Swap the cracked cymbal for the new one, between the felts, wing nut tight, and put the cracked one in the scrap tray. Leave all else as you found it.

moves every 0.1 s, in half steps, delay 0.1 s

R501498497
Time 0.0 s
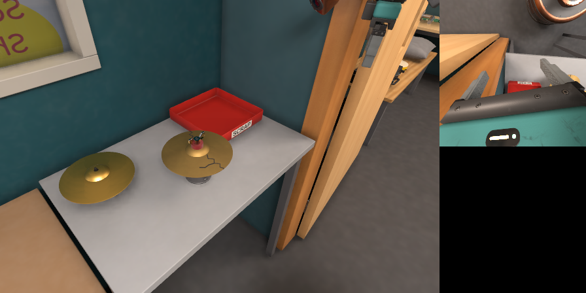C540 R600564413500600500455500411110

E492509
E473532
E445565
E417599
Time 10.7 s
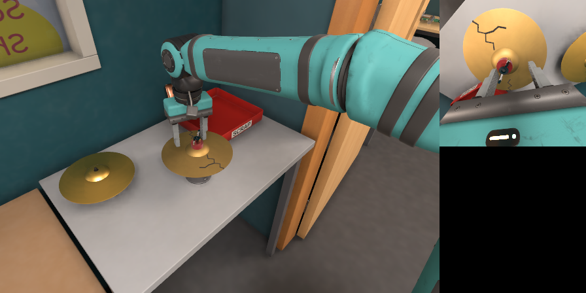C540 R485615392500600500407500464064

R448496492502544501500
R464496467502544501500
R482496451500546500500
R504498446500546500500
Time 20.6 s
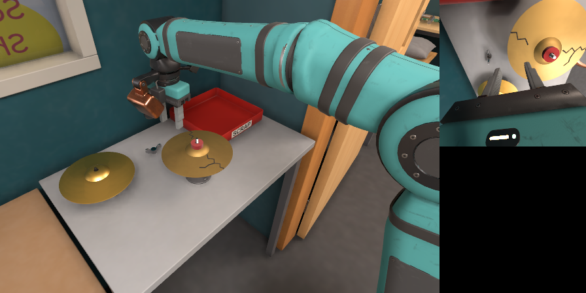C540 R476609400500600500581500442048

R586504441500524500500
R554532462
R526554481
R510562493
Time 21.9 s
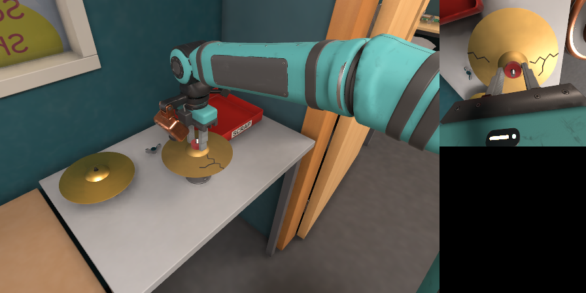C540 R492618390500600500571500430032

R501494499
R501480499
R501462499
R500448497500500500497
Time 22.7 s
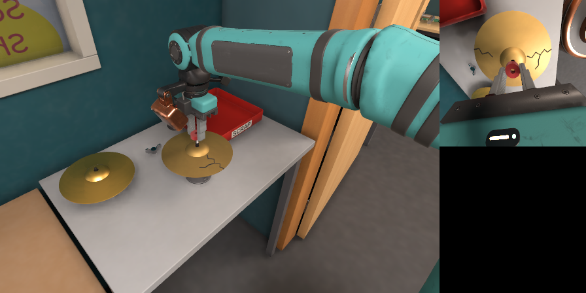C540 R491609390500600500571500430028

R464476552
R444500580
R431514596
R425524604
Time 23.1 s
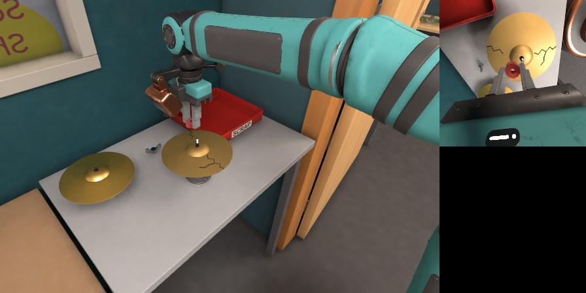C540 R487604397500600499571500430028

R425526607
R425534607
R428544601
R440568584
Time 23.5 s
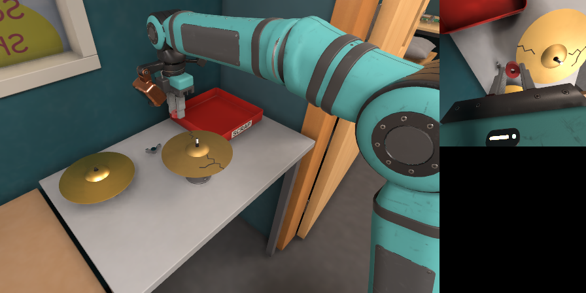C540 R474609414500600499571499430028

R456594563
R476614535
R490626515
R497622503
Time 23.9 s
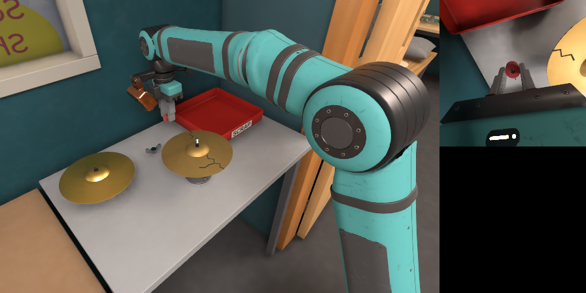C540 R466623427500600499571499430028

R501610499
R500586497
R500560497
R500534497
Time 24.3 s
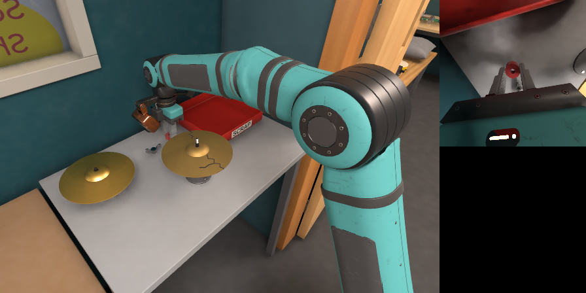C540 R465642427500600499571500430028

hold
hold
hold
R501498499500500500536
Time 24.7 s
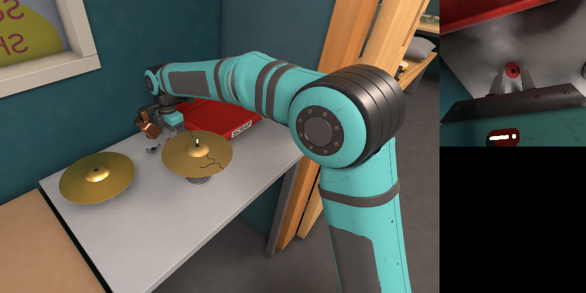C540 R465647427500600500571500430028

hold
hold
hold
R500478497
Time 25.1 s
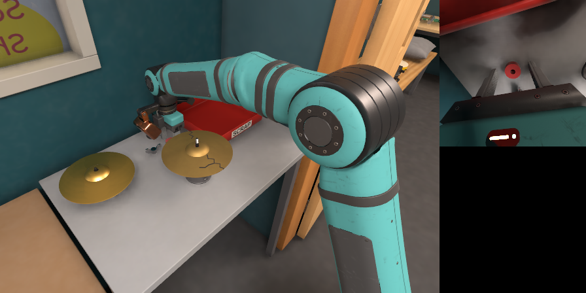C540 R465647427500600499571500430064

R500446497501500501500
R500408497
R501380499503500503500
R501366496506500503500
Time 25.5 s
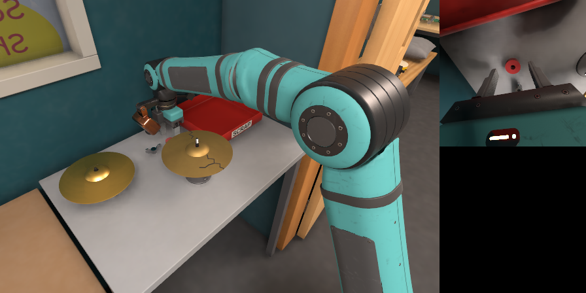C540 R465640427499600500571500430064

R503360492507502504500
R506364475511508509500
R510378451518518516500
R518400422527530524500
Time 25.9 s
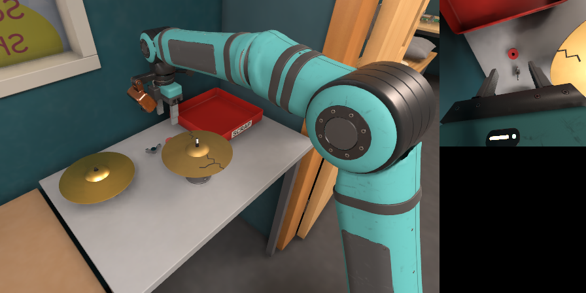C540 R465619426497600503570505429064

R522430397536540529500
R528456384544546532500
R532476379548548529500
R534484376552548527500
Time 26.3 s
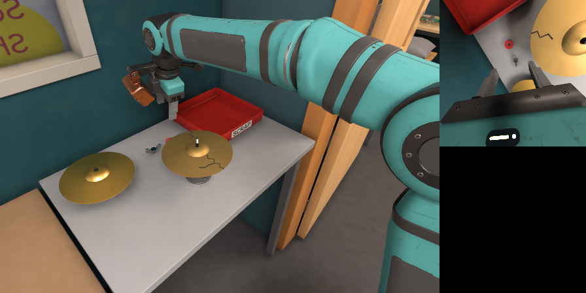C540 R469605412486596523553527420064

R535486375554548523500
R536486376552548520500
R540484376554548517500
R541484377553548512500
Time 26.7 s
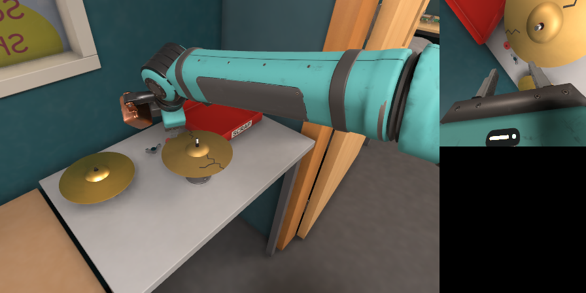C540 R474603392484582555525557422064

R543486379558548508500
R544492384560546504500
R541506392566544501500
R535530409570536497500
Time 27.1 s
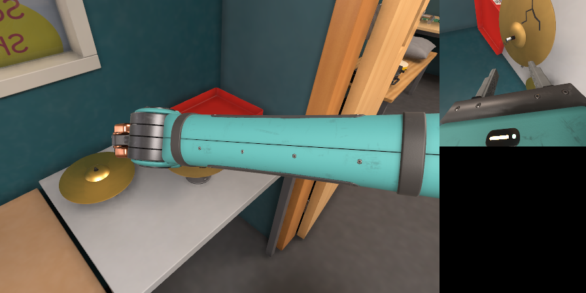C540 R482602369502557582500582443064

R524560437574526494500
R516582469574516492500
R510592501567508490500
R510580529553504492500
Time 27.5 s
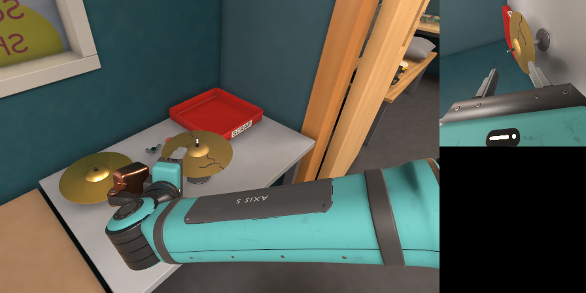C540 R486610360515524596497597476064

R512552555
R516524568516500498500
R516506570
R516500556
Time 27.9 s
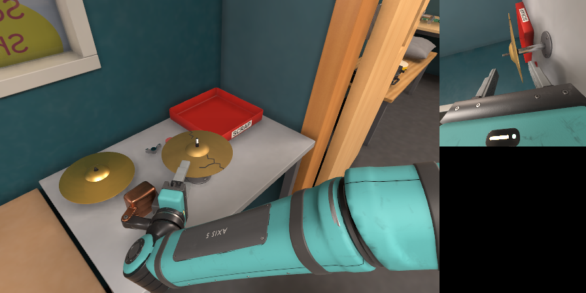C540 R487620366517500599500600500064

R509500536
hold
hold
hold
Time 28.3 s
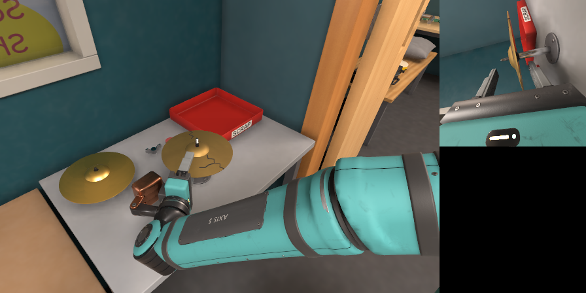C540 R489621374516500599500600500064

R501498498500500500460
R502498499500500500460
R502498499500500500460
R502498499500500500461
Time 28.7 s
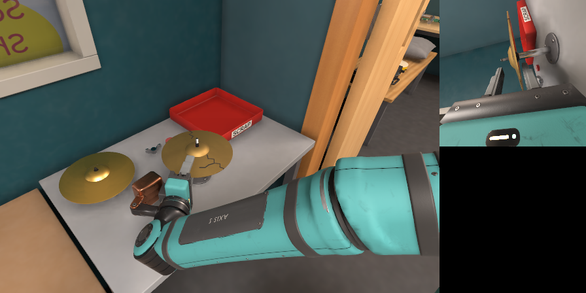C540 R489621374516500599500600500028

hold
hold
hold
hold
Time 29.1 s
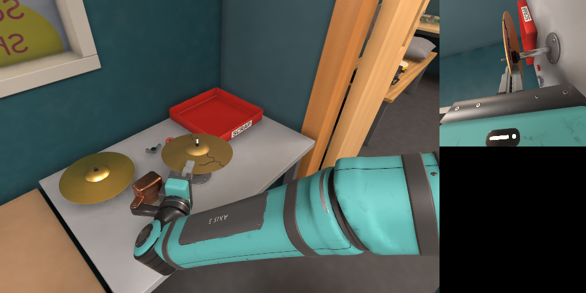C540 R489621374516499599500600501002

R502498499
R502482499
R502460499
R502438499498500501500
R502420499498500501500
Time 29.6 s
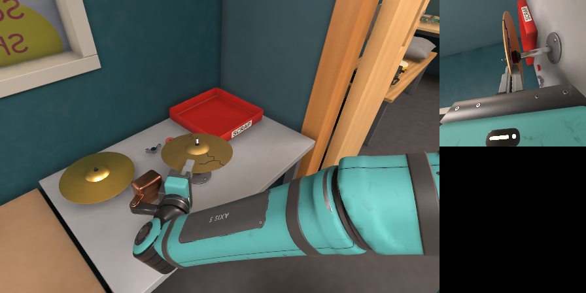C540 R489618374516500599500600500002

R502402500496500501500
R502386506494500502500
R506386530488500503500
R512402563486498503500
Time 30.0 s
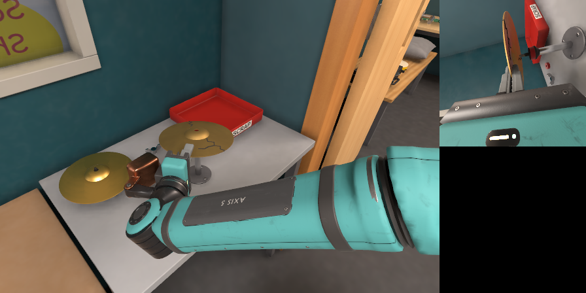C540 R489602375517504599499600496002

R518436596484496503500
R523470618484496503500
R527492629484496503500
R526504634484496503500
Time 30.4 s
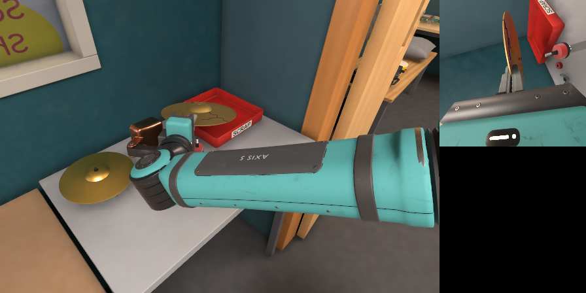C540 R491592390515514598498599486002

R529506635484496502500
R527508635484496502500
R528510635484496502500
R526510634484496502500
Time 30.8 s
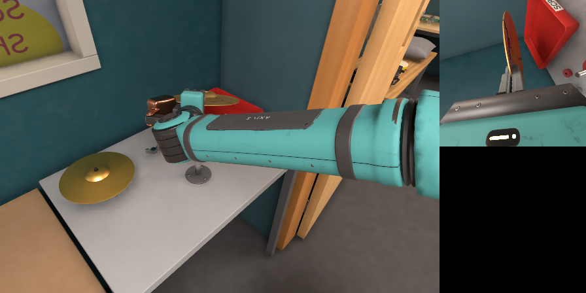C540 R495594412512524596497597476002

R526510634484496502500
R527510634484496502500
R528510634484496502500
R527510634484496502500
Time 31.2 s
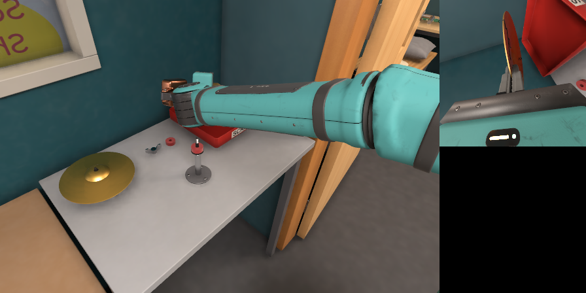C540 R499595435510534594496594466002

R526526626484496502500
R521544614486496501500
R516560585
R511562551
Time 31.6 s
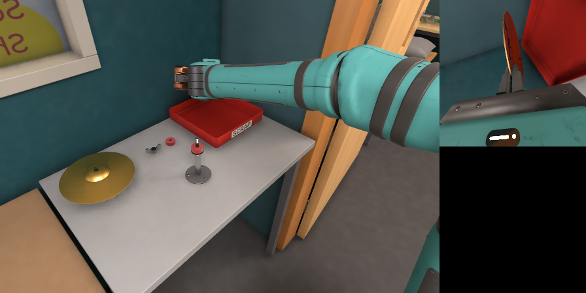C540 R503599453507542590496591458002

R506548522
hold
hold
hold
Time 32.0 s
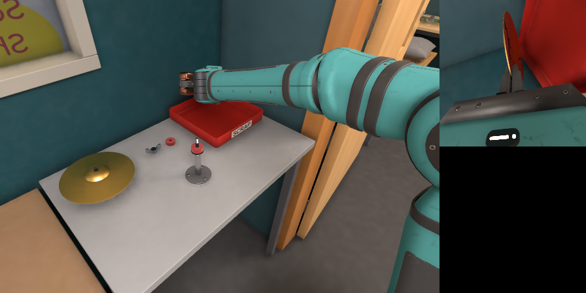C540 R504608460507544590496590457002

hold
R500518498
R500540496
R498558496
